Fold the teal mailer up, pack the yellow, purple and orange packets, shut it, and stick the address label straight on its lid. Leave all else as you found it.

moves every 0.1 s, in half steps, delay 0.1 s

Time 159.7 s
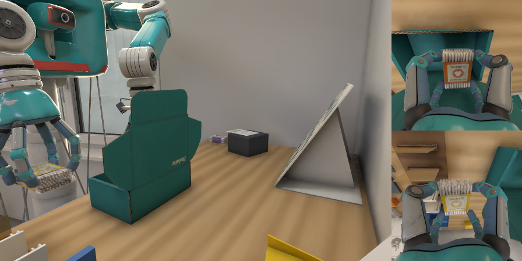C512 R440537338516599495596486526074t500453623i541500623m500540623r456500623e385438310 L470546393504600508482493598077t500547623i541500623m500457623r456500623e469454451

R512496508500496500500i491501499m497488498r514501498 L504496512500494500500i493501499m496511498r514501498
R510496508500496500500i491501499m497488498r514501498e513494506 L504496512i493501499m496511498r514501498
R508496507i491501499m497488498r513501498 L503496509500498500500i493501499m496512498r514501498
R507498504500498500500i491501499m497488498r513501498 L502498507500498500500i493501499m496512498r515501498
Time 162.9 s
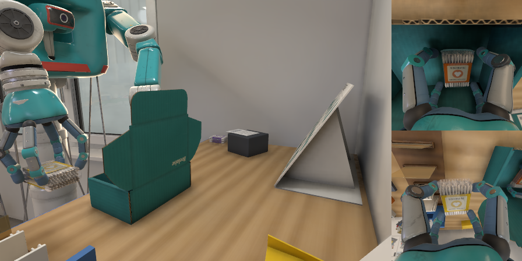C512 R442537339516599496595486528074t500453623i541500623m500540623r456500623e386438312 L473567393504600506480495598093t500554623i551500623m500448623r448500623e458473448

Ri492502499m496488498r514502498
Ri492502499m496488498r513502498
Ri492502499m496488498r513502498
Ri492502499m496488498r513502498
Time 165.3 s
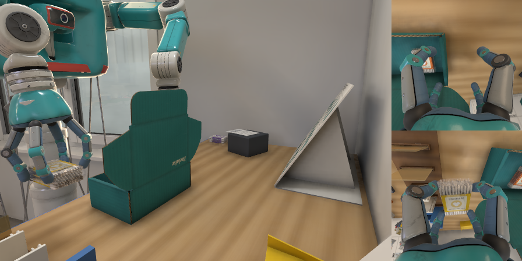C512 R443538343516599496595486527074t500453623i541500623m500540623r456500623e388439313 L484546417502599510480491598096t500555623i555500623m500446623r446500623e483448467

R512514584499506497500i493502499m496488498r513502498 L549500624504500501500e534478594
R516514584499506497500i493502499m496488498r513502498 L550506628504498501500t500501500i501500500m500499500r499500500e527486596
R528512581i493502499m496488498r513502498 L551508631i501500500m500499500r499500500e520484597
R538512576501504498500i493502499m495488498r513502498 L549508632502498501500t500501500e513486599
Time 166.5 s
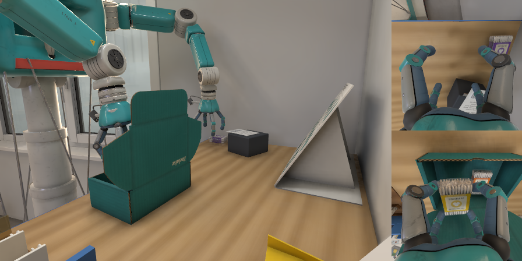C512 R461545379518598494597483520074t500453623i541500623m500540623r456500623e411453338 L513552491500599514477486596100t500557623i557500623m500444624r443500624e490442520

Ri493502499m495488498r513502498 L530506573500498500500e492506531
Ri493502499m495488498r513502498 L530504569e490502528
Ri493502499m495488498r513502498 L530502563498498499500e491508527
Rt499505500i493502499m495488498r513502498 L527504558
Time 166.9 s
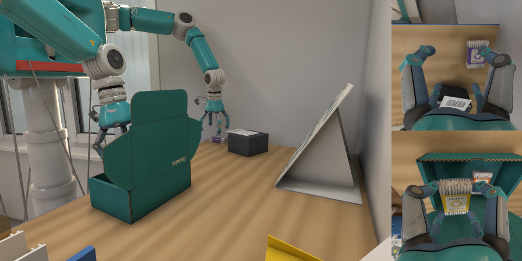C512 R461545379518598495596483520074t500453623i541500623m500540623r456500623e411453337 L520553506499599514476486596100t500557623i557500623m500444624r443500624e487443528

Rt499505500i493502499m495488498r513502498 L524506554
Rt499505500i493502499m495488498r513502498 L522504547501498498500
Rt499505500i493502499m495488498r513502498 L518502535
Rt499505500i493502499m495488498r513502498 L511500523
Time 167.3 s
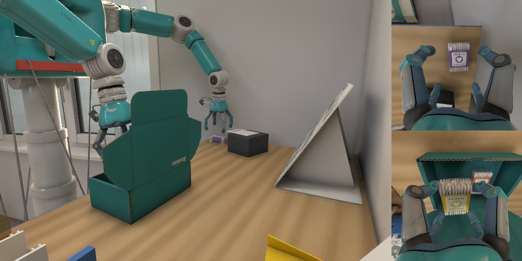C512 R461545379518598495596483520074t500453623i541500623m500540623r456500623e411453337 L525555516500599513474487596100t500557623i557500623m500443624r443500624e485445532

Rt499505500i493502499m495488498r513502498 L505498510
Rt499505500i493502499m495488498r513502498
Rt499505500i493502499m495488498r513502498
Rt499505500i493502499m495488498r513502498 L499498502
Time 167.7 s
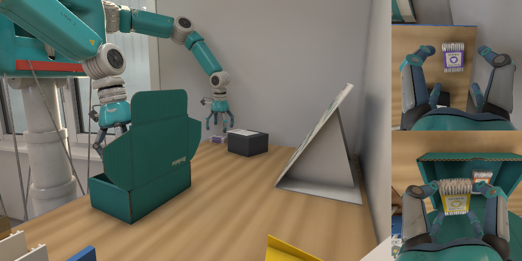C512 R461545379518598495596483520074t500453623i541500623m500540623r456500623e411453337 L527555518500599513474487596100t500557623i557500623m500443624r443500624e485446533

Rt499505500i493502499m495488498r513502498
Rt499505500i493502499m495488498r513502498
R502504501i493502499m495488498r513502498 L496500499
R504516499i493502499m495488498r513502498 L494506498
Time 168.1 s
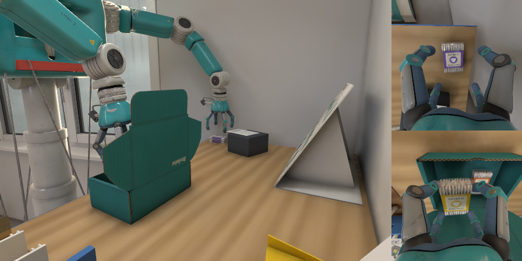C512 R462545379518598494596483520074t500453623i541500623m500540623r456500623e411453337 L527555519500599513474487596100t500557623i557500623m500443624r443500624e485447533

R508534496499500502500i493502499m495488498r513502498 L492516499
R511548493501500503500i493502499m495488498r514502498 L491522501
R508552494501500503500i493502499m495488498r514502498 L494526500
R507546498501500503500i493502499m495488498r513502498 L496524499
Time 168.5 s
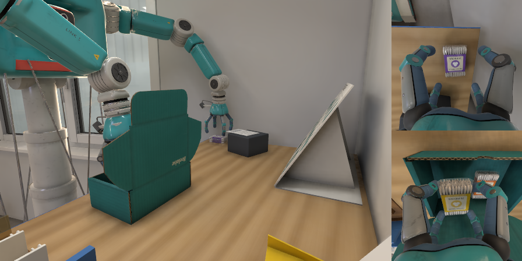C512 R464554378517598495597485520074t500453623i541500623m500540623r456500623e411458340 L525560518500599513474487596100t500557623i557500623m500443624r443500624e485449532

R503540499i493502499m495488498r513502498 L497524501
R500534500i493502499m495488498r513502498 L497522501
R500530500i493502499m495488498r514502498e503520518 L497520501
R499526502i493503499m495488498r514502498 L498518499
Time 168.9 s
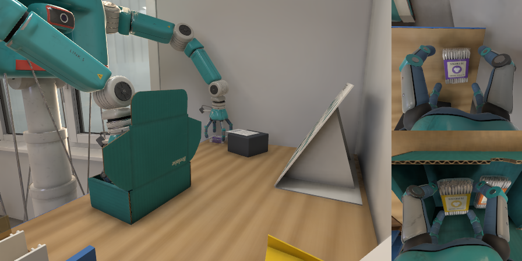C512 R464563377515599495597486520074t500453623i541500623m500540623r456500623e411466344 L525565518500599514474487596100t500557623i557500623m500443624r443500624e485454531

R499516502i493503499m495488498r513502498 L500516500
R497510501i493503499m495488498r513503498 L500510500
Ri493503499m495488498r513503498
Ri493503499m495488498r513503498
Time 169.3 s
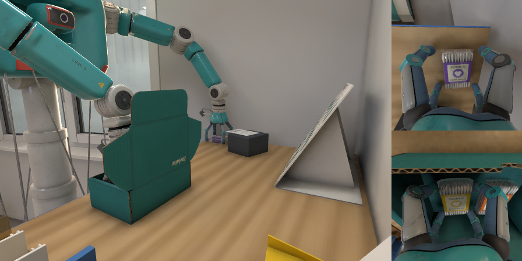C512 R464567378516599495597486520074t500453623i541500623m500540623r456500623e411469346 L525569518500599513474487596100t500557623i557500623m500443624r443500624e485458529

R498498499i493503499m495489498r513503498
Rt500503500i495502499m497493499r509502499 L499498502t500494500i494500500m500505500r505500500
Rt500501500i499500500m499498500r502500500 Lt500487500i488500500m500511500r511500500
Rt500499500i501500500m500501500r499500500 Li488500500r511500500
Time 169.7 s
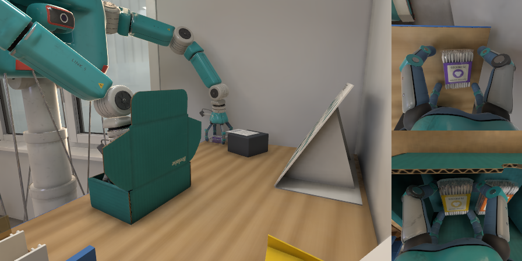C512 R464567377516599495597485520074t500453623i541500623m500540623r456500623e411469346 L525569518500599513474487596095t500554623i554500623m500446624r446500623e485458529

Rt500497500i502500500m500503500r498500500 Li488500500m500511500r511500500
Rt500496500i503500500m500504500r497500500 Lt500497500i488500500m500511500r511500500
Rt500495500i507500500m500507500r494500500 Lt500509500i501500500m500507500r499500500
Rt500494500i510500500m500512500r492500500 Lt500504500i496500499m500503499r504500499
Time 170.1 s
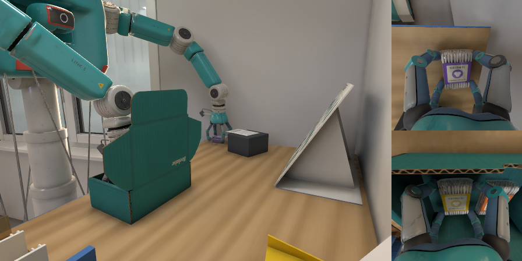C512 R464567377516599495597486520081t500449623i544500623m500543623r453500623e411469346 L525569518500599513474487596077t500546623i544500623m500456624r455500624e484458529

Rt500498500i508500500m500509500r495500500 Lt500497500i492500499m500507499r510500499
Rt500501500m500505500 Lt500492500i486500498m500513498r516500498
Lm500513498
Lm500513498
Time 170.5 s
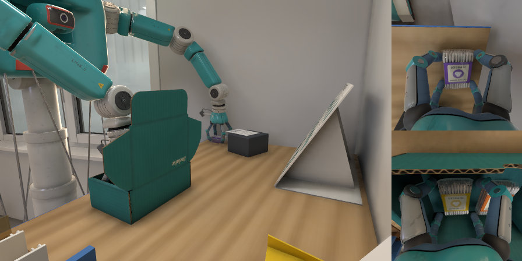C512 R464567377516599495597486520093t500447623i553500623m500553623r448500623e411469346 L525569518500599513474487596077t500548624i541500623m500457623r455500623e484458529

Lr515500498
hold
hold
hold
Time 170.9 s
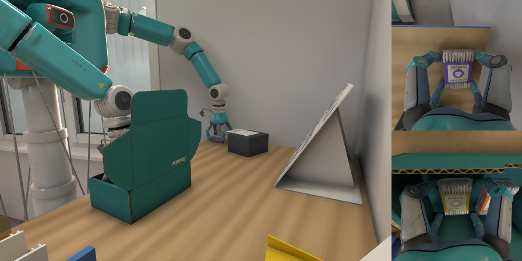C512 R464567377516599495597486520092t500447623i553500623m500553623r448500623e411469346 L525569518500599513474487596077t500548624i540500623m500457623r455500623e484458529

hold
R498490499 L497490501e503488499
R498480499 L496478499
R497460501 L495460490500504500500i491500498
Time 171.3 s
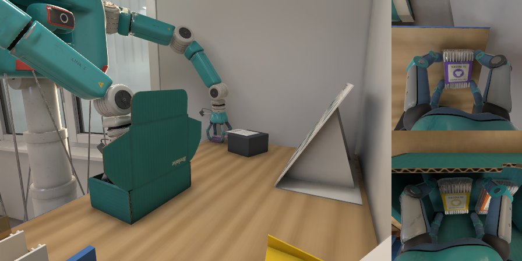C512 R464566377516599495597486520092t500447623i553500623m500553623r448500623e411468346 L525568518500599513474487596075t500546624i538500623m500458623r455500623e485457529

R497440503t500502500i499500500m500499500r501500500 L486448478499510502500
R492416504501500503500 L470442446499516502500i493499499r515499498
R484402503502500507500t500505500i496500500m500496500r504500500e503430467 L455442413499516502500i493499499m499511498r515499498e513442481
R469406492501500509500i495500500m500495500r505500500e496428463 L450448399498510499500i493499499m499511498r515499498e515450469
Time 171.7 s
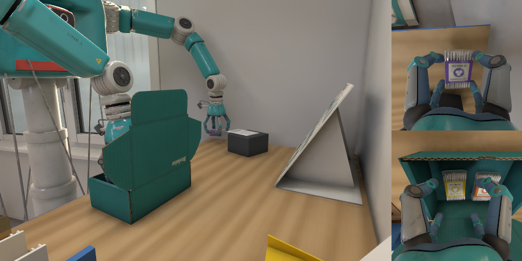C512 R463552378514599496597487520090t500449623i552500623m500552623r448500623e411460341 L521557510500599513482487598074t500546624i538500623m500458623r455500623e486447531

R454420478501500509500t500507500i491500500m500491500r509500500 L450456399i493499499m499511499r515499498e515466463
R439434454501502509500t500499500i497500500m500497500r503500500 L449462401i493499499m498511499r515499498e514476458
R436446432501498509500t500503500i492500500m500492500r507500500 L451466399498498499500i493499499m498511499r515499498e515482450
R453454425504482501500i495500500m500495500 L453472396i493499498m498512498r515499497
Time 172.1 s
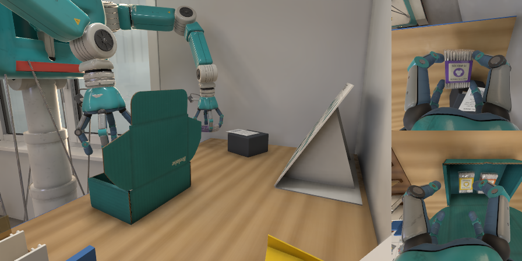C512 R453536371509600497598492520079t500453624i546500623m500546623r455500623e407446330 L511548488501599513485488598074t500546624i538500623m500458623r455500623e489439523

R472456432509464492500t500510500i495500500m500495500r505500500 L453478394498498499500i493498499m498512498r515498498
R484458435511454487500t500505500i495500500m500495500r505500500 L455484396498498499500i493498499m497512498r515498498
R488458435511452485500t500505500i495500500m500495500r505500500 L459486396496498499500i493498499m497511498r515498498
R489460437513450485500t500505500i495500500m500495500r505500500 L457488395496498499500i493498499m497511498r515498498e503504423
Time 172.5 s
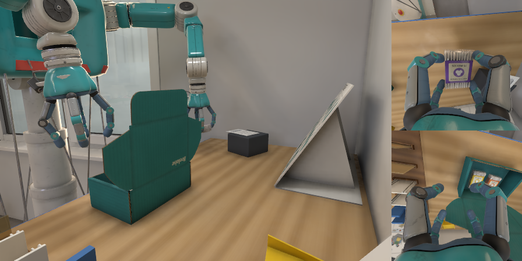C512 R448527356514599505588485544066t500460624i539500623m500539623r461500623e393438316 L501545465502599511483489598074t500546624i538500623m500458623r455500623e491438510

R489464444513450485500t500504499r504500499 L460488394i494498499m497511498r515498498e498504417
R494468449512450483500t500508498i491500498m500491498r509500498 L460490392496498499500i494498499m497511499r515498498e494512411
R495476458512450483500t500502500i498500500m500498500r501500500 L458492393i494498499m497511499r515498498
R497482472511450485500t500504499i495500499m500495499r504500499e465510486 L458492393497498497500i494498499m497511499r515498498
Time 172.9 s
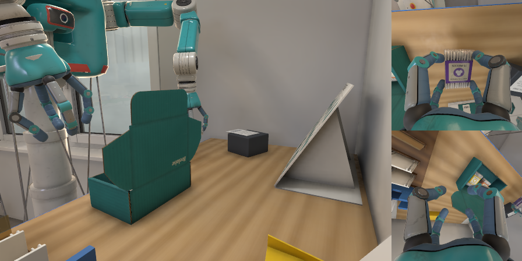C512 R446520344521596521565471570052t500467622i533500622m500533622r468500622e378434308 L493543442502600509482491598074t500546624i538500623m500458623r455500623e491439493

R501486484508450482500t500501501i500500501m500500501r500500501 L457492395i494498499m497512498r515498498
R507494492506452477500t500503500i496500500m500496500r504500500 L455496396496498499500i494498499m496512498r515498498
R514498496503454473500t500500501i500500501m500500501r500500501 L452498397t500498499i494498499m496511498r515498498
R525498496499454470500 L450500397496500499500i495498499m496511498r515498498e458522416
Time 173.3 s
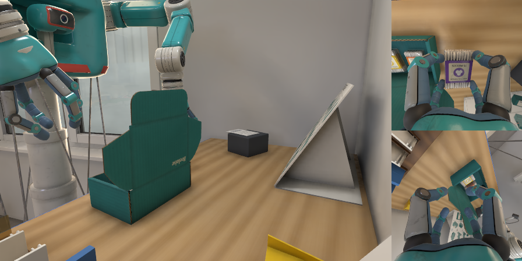C512 R447518341524591534531459586048t500469623i531500623m500530623r469500623e372438306 L484542420503600508480493598074t500546624i538500623m500458623r455500623e487444475

R533498496500454468500 L450502397i495498499m496511498r515498498
R539498498499456470500i501500500m500501500 L450502397496500499500i495498499m496511498r515498498
R539498498499458472500 L450504405496500499500i495497499m496511498r515497498
R534496501499466477500 L460502425496500499500i495497499m496511498r515497498
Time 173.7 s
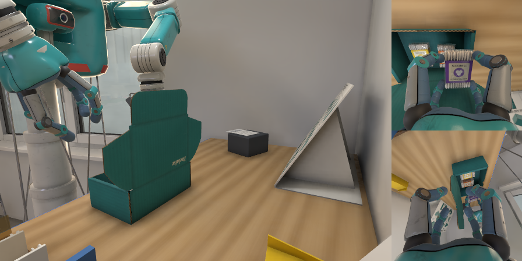C512 R455518340530585543493457590050t500469623i531500623m500531623r469500623e372445306 L473543397504600506480495598074t500546623i538500623m500458623r455500623e477450457

R523498501501478484500 L472502451i495497499m496511498r515497498
R510498501501490492500 L487498477i495497499m496511498r515497498
R502496501499496497500 L496498494i496497499m495511498r515497498
Li496497499m495511498r515497498
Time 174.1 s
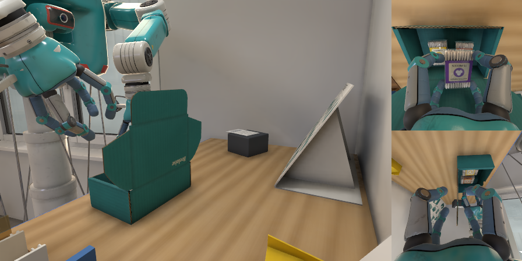C512 R459518340532582548476458587050t500469623i532500623m500532623r469500623e374450308 L468544388504600505480496598074t500546623i538500623m500458623r455500623e468455449

Li496497499m495511498r515497498
Li496497499m495511498r515497498
L501508498498500499500i496497499m495511498r515497497
L501520492t499499500i496497499m495511498r515497497
